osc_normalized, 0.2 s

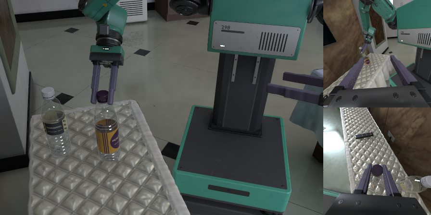R 373 -352 213, 73 11 -68, 14 -99 -1, 30. L 377 56 322, -41 -90 -14, -89 43 -13, 80. Camera 990 -49 648, -80 -20 -56, -24 97 0

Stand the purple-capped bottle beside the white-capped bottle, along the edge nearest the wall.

[-0.003, 0.002, 0.080, 0.000, 0.000, 0.000, 0.31, 0.000, 0.000, 0.000, 0.000, 0.000, 0.000, -1.00]
